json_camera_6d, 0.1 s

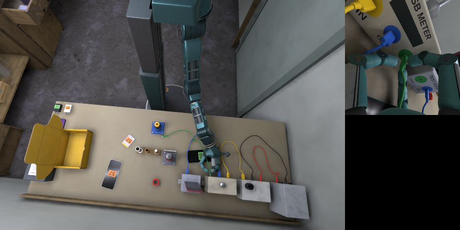R 216 333 980, -10 99 -9, -86 -13 -49, 21, tips 0 -19 136, 16 9 136, -17 10 137. Base. Camera 1072, 1 -30 -95
{"arm": {"position": [0.216, 0.333, 0.980], "rotation": [0.493, -0.030, -0.869, -0.865, -0.127, -0.486], "gripper": 0.021, "thumb": [0.000, -0.019, 0.136], "index": [0.016, 0.009, 0.136], "middle": [-0.017, 0.010, 0.137]}, "base": [0.000, 0.000, 0.000]}

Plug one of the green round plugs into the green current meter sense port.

{"arm": {"position": [0.216, 0.333, 0.980], "rotation": [0.494, -0.030, -0.869, -0.864, -0.128, -0.487], "gripper": 0.012, "thumb": [0.000, -0.014, 0.136], "index": [0.012, 0.007, 0.136], "middle": [-0.013, 0.007, 0.137]}, "base": [0.000, 0.000, 0.000]}
